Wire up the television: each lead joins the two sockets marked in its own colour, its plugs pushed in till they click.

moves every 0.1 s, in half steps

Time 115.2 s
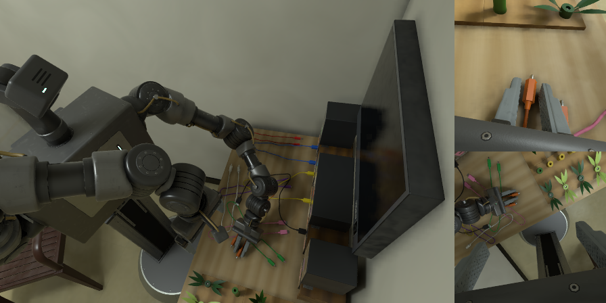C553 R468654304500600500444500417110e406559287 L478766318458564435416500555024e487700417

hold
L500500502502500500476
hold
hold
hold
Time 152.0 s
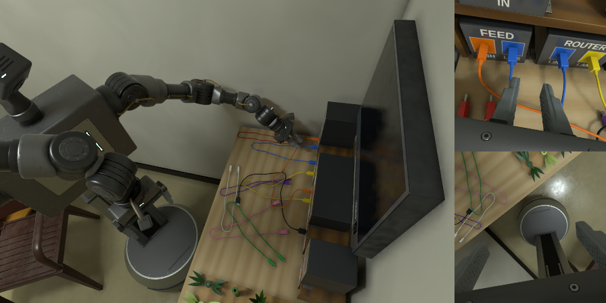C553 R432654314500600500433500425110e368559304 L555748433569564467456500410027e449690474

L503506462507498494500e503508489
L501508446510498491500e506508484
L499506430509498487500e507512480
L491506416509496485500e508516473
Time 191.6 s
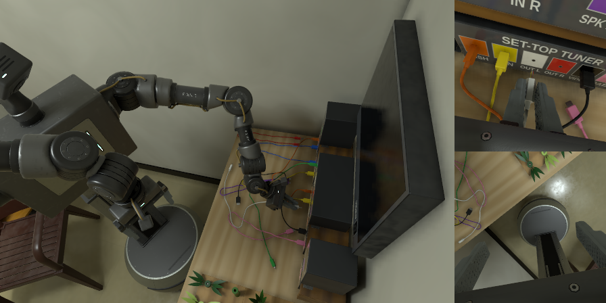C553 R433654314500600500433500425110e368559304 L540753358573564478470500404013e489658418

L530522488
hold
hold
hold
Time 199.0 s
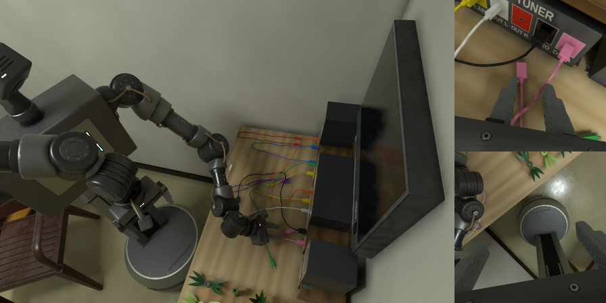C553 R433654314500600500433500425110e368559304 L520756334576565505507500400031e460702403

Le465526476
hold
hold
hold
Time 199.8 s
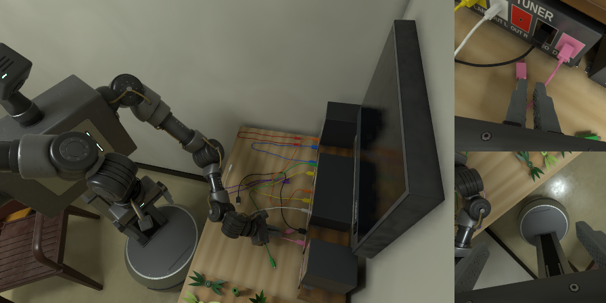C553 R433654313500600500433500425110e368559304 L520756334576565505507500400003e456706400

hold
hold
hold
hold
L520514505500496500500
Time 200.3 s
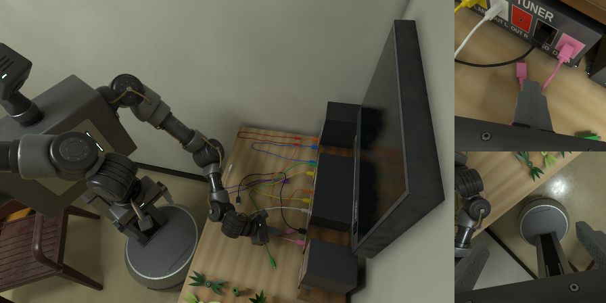C553 R432654313500600500433500425110e368559304 L520756334576564505507500400000e456706400

L538530511500494500500
L544538518
L534532520
L520520516
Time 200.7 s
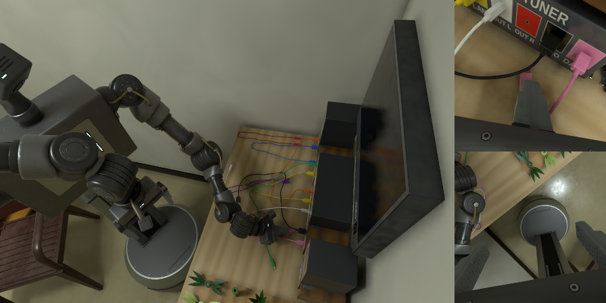C553 R433654313500600500433500425110e368559304 L528762337576565507509500400000e454707398

hold
hold
hold
hold
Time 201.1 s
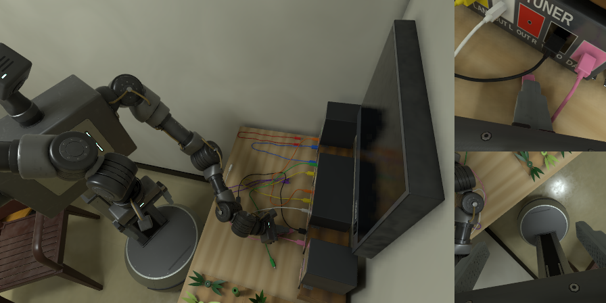C553 R432654313500600500433500425110e368559304 L528763338576565507509500400000e454707398

L500500500500500500531
hold
hold
L500498500
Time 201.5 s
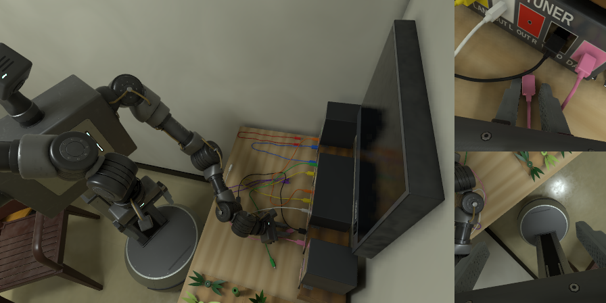C553 R432654314500600500433500425110e368559304 L528763338576565507509500400030e454707398

hold
hold
L504504501
L511510501
L515516500
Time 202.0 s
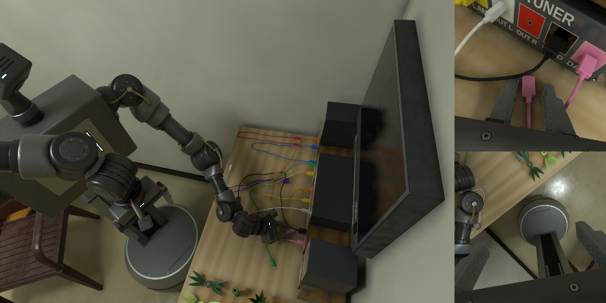C553 R432654313500600500433500425110e368559304 L529763338576565507509500400031e453707398

L515516500
L510514500
hold
hold
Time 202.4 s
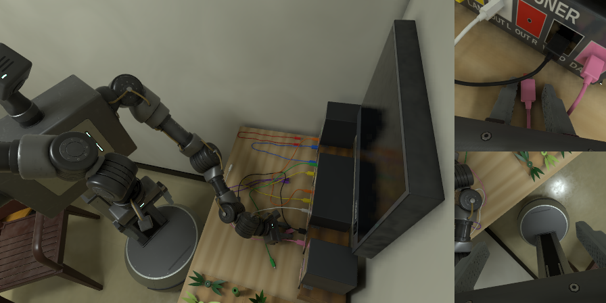C553 R432654313500600500433500425110e368559304 L531766338576565507509500400031e453707396

hold
L500500502
hold
L500500502
hold
L499500502
hold
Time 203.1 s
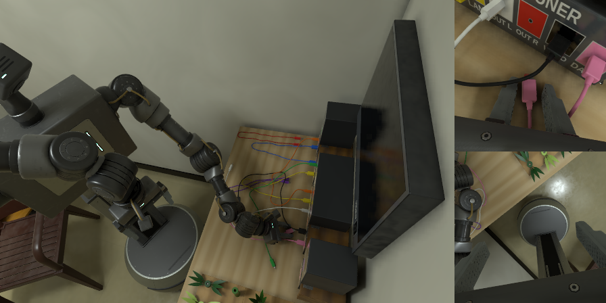C553 R432654313500600500433500425110e368559304 L531766338576565507509500400031e453707396

hold
hold
L500500500500500500469
hold
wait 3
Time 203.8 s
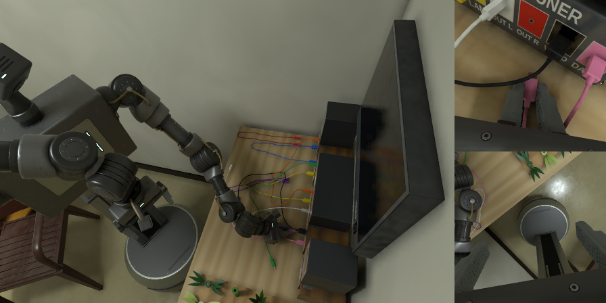C553 R432654314500600500433500425110e368559304 L531766338576565507509500400016e453707396

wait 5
L500500498
hold
hold
L483480506
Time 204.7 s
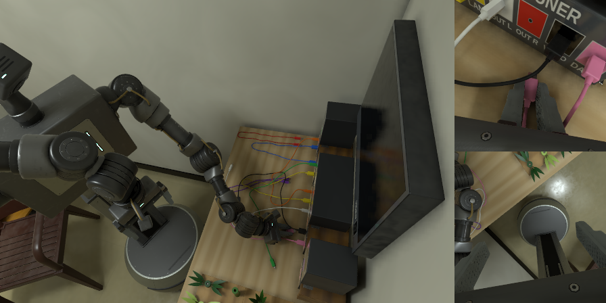C553 R432654313500600500433500425110e368559304 L531766338576565507509500400016e453707396

L466456513
L461424510500502500500e524494548
L466402496500504500500e537478534
L476400463500512500500e538470505
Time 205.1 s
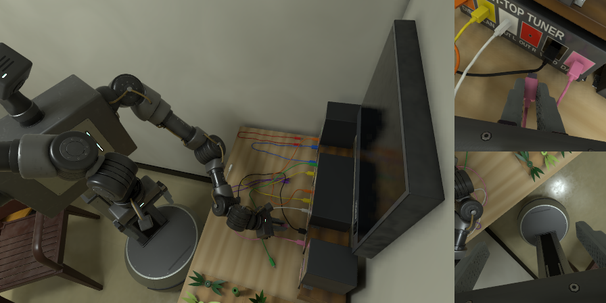C553 R432654314500600500433500425110e368559304 L524751339576565505507499400016e457706404

L484414428502520500500
L486448394502530500500
L483478376500536500500
L480506371498538500500
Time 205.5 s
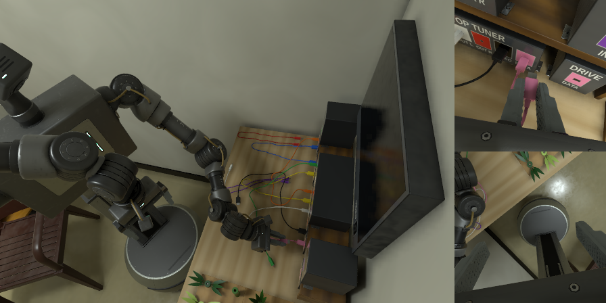C553 R433654313500600500433500425110e368559304 L521742318576565490487501401016e459702397

L484522378498536499500
L498548403500528498500
L516568432500518500500
L533566459
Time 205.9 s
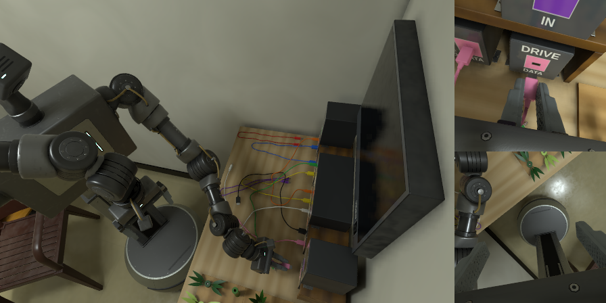C553 R432654313500600500433500425110e368559304 L522752301574564478471501404016e452702384

L539546476498504500500
L528522489
L512508497
L502500501
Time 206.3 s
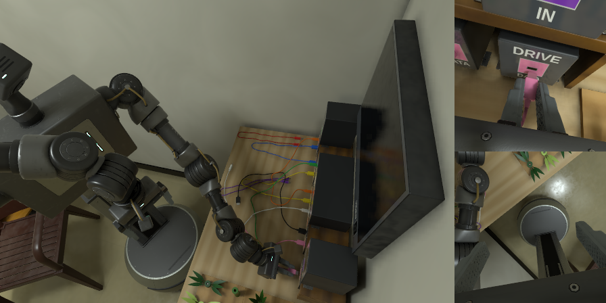C553 R433654313500600500433500425110e368559304 L527756299573564477470500405016e451699377

hold
hold
hold
L508500498
L514500497
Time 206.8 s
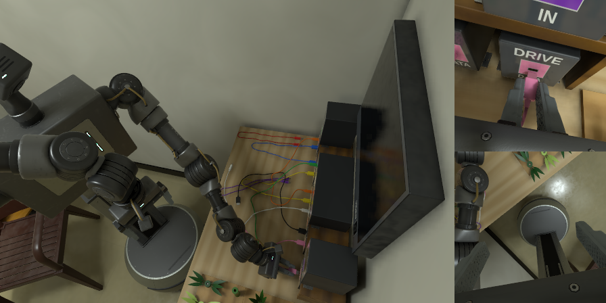C553 R432654313500600500433500425110e368559304 L528756299573564477470500405016e452699376

L519498493
L517500494
hold
hold
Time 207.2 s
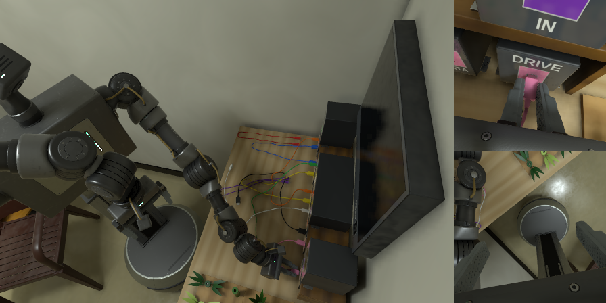C553 R432654314500600500433500425110e368559304 L529756298573565478470500405016e452696373

hold
L517500494
L525500492
L529500491
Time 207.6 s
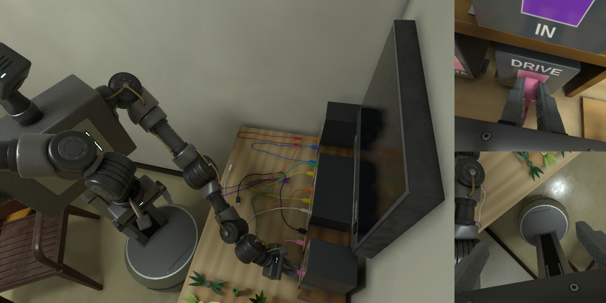C553 R432654314500600500433500425110e368559304 L531756298573565478470500404016e452695371

L525500492
hold
hold
L517500496
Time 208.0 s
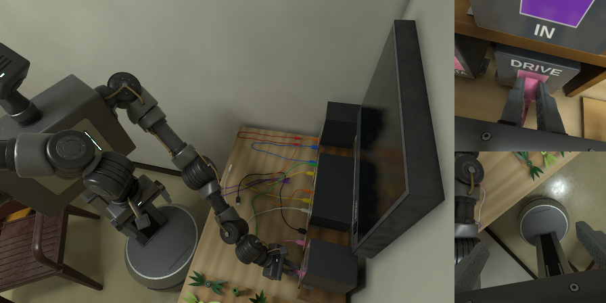C553 R431654314500600500433500425110e368559304 L531756298572565478470501404016e452694370

L508500498
L502500500
L498498500
hold
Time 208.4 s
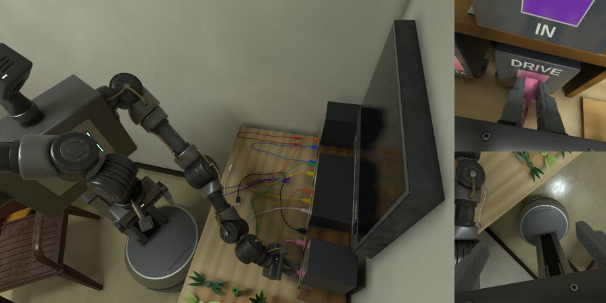C553 R433654313500600500433500425110e368559304 L531756298573565478470500404016e452696373

hold
hold
L498498500500500500500
hold
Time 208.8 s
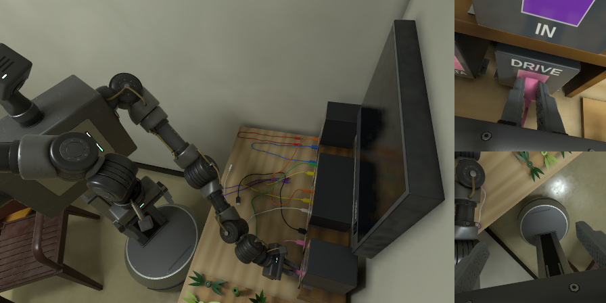C553 R433654313500600500433500425110e368559304 L531756298573565477470500405016e452696373

hold
L498498500500500500512
hold
hold
hold
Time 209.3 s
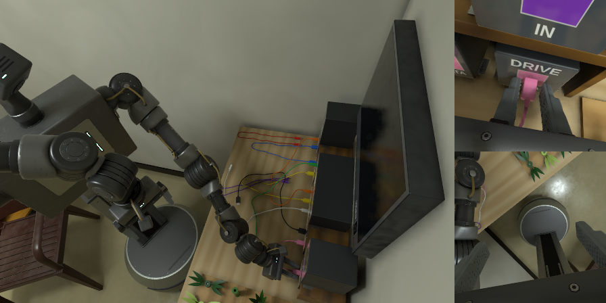C553 R432654313500600500433500425110e368559304 L530756298573565477470500405028e452696373

hold
hold
L490492502e495514514
L471474509e496530540
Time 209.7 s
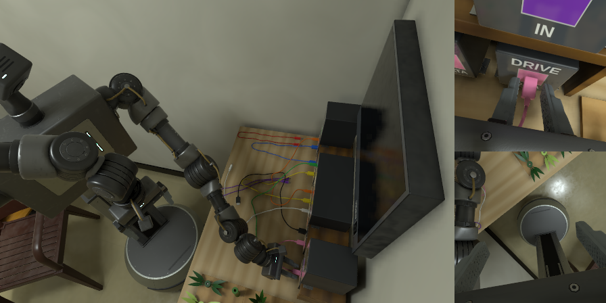C553 R433654313500600500433500425110e368559304 L530755298573565477470500405028e452696374

L447454519e498542566
L430438532500500498500
L418434543
L412434553
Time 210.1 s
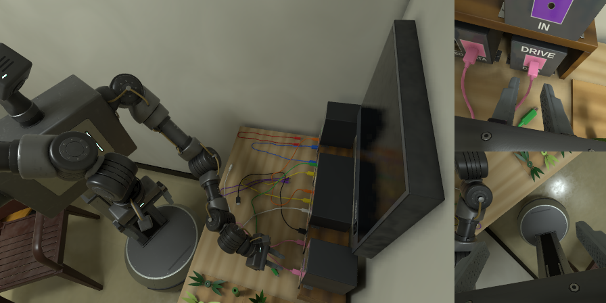C553 R432654314500600500433500425110e368560304 L516743305573564477470500405028e453704388

L422440569500498500500
L446452590500496500500
L478468609
L507484620500494502500
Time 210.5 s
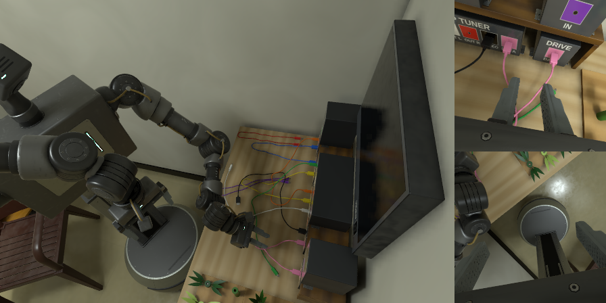C553 R432654313500600500433500425110e368560304 L506735322574564478472500404028e462701406

L527494625502494501500
L535498625502494500500e492506609
L537500623500494500500e476514609
L536502621500494500500e459522607
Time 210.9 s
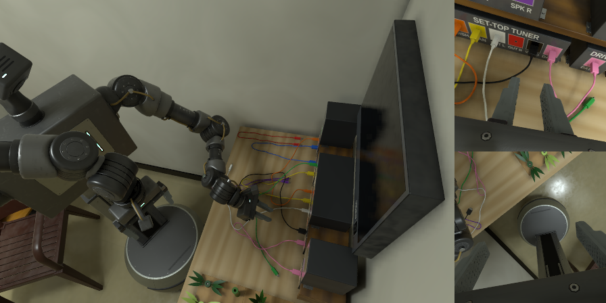C553 R433654313500600500433500425110e368559304 L513735346574565481475499403028e462702428

L536500621e445526602
L536500621500496498500e429530594
L539498622500494498500e415534581
L538498620500494498500
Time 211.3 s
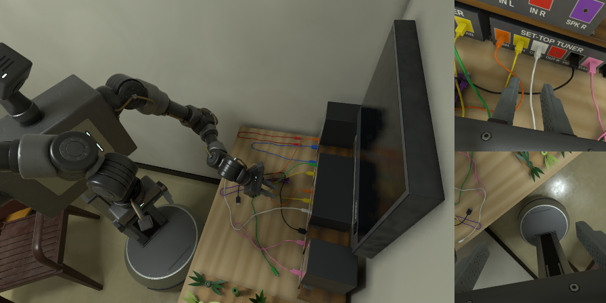C553 R433654314500600500433500425110e368559304 L520735370574565483478500402028e448709446

L539498622500494500500
L539498622500494500500e418528535
L538498627500494500500e432520525
L537498625501494498500e451510527
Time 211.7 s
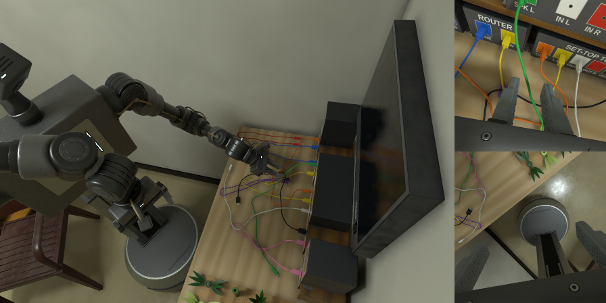C553 R432654313500600500433500425110e368559304 L527735393575565485481499402028e432714453

L535498625502494500500
L537498623500494500500
L537498623500494500500
L534500621e497476546
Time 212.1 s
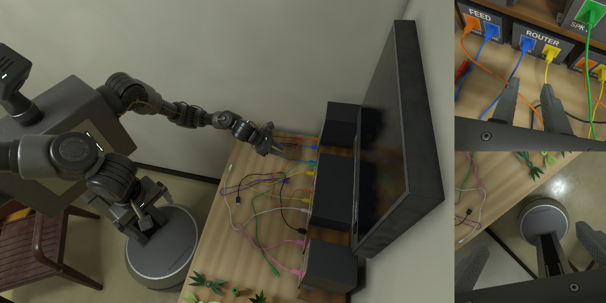C553 R433654313500600500433500425110e368559304 L534735417576564488485500401028e428713460

L534500621500496500500e501474545
L534500621500494500500e505472544
L534506619e505470544
L533520613500494500500e503472536
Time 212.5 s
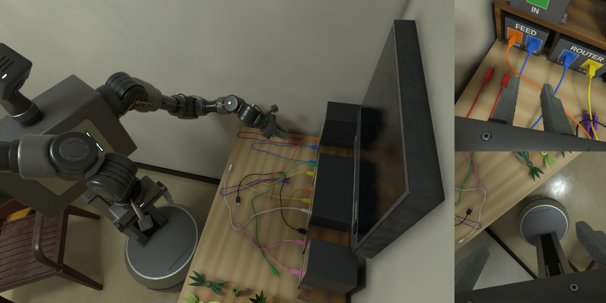C553 R432654314500600500433500425110e368559304 L541735441576564490488500401028e428707469

L526548597e499484521
L519580569e497500503
L514594538502498500500
L512586516
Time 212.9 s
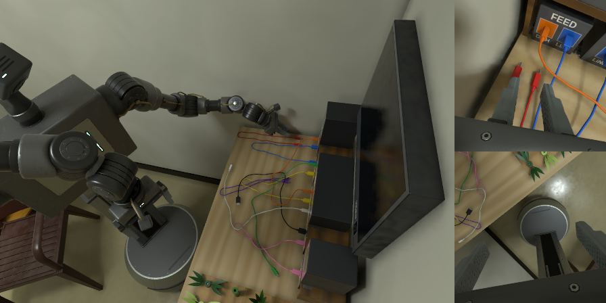C553 R432654314500600500433500425110e368559304 L544748453576565491489499401028e428706471

L509558504
L504530501
hold
hold
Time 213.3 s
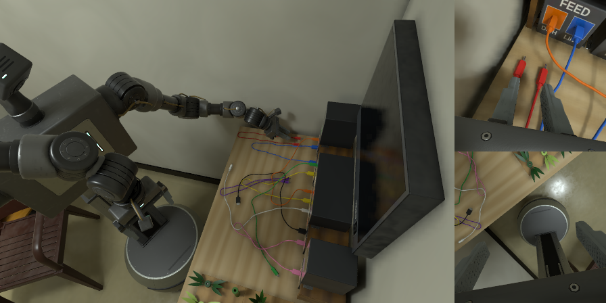C553 R433654313500600500433500425110e368559304 L546756454576564492490500401028e429707469

hold
hold
hold
L517508485500498500500
L534518473
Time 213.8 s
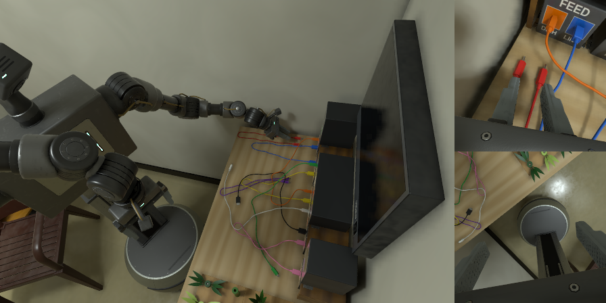C553 R432654314500600500433500425110e368559304 L547756453576564493490500400028e430707468

L550530471e552504454
L552540479
L535542483
L514536488
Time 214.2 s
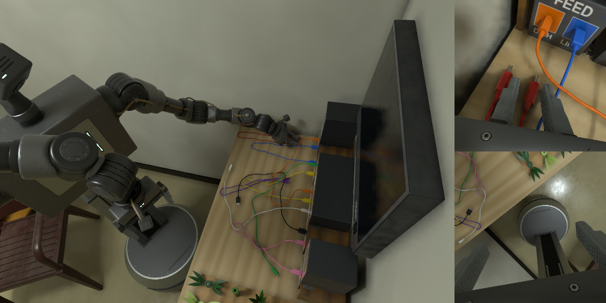C553 R433654313500600500433500425110e368559304 L556763448576564493491500400028e440707460

L498522492
hold
hold
hold
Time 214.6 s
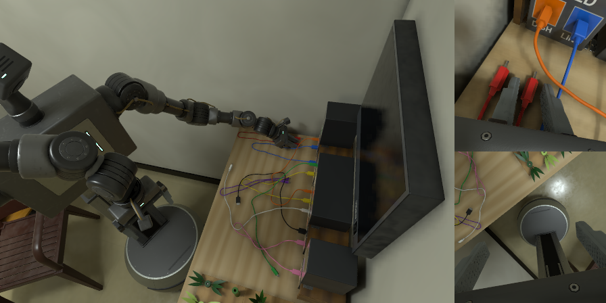C553 R432654314500600500433500425110e368559304 L556766447576564493491500400028e440708458

hold
L500500500500500500472
hold
hold
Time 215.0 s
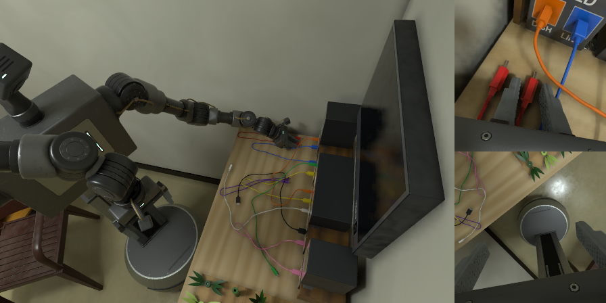C553 R432654314500600500433500425110e368559304 L556766447576564493491500400018e440708458

hold
hold
hold
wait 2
L488480509
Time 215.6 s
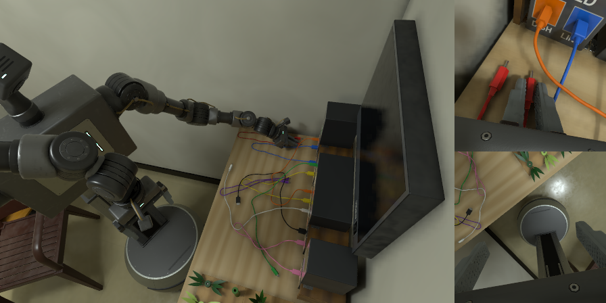C553 R432654314500600500433500425110e368559304 L556766447576564493491500400013e440708458

L476458518
L466426519e457496544
L463404509e457494544
L468388498e470490538
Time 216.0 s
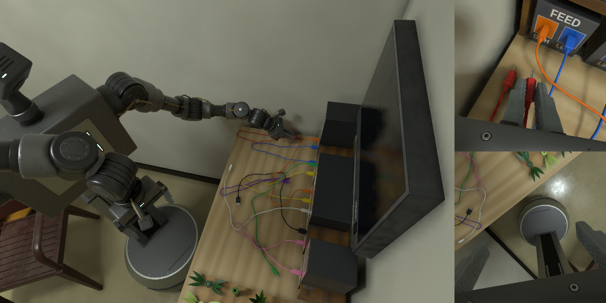C553 R432654314500600500433500425110e368559304 L549751450576564493491500400013e433707466

L476382485e489484532
L480384468500502500500e503486520
L477396448500504500500e512490507
L470424423500506500500e512502489
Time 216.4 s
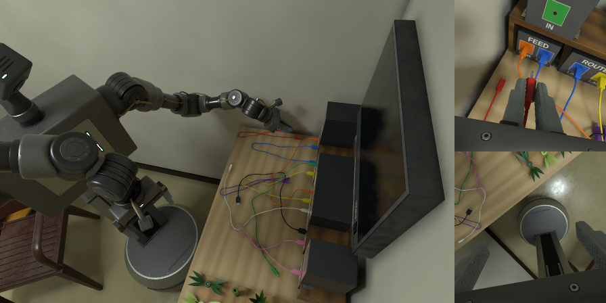C553 R433654314500600500433500425110e368560304 L544730443576564492489500401013e432705470

L465450402500506500500e512512472
L463476386498508500500e508522459
L464492379498508500500e505526453
L463498377500508500500e504528450
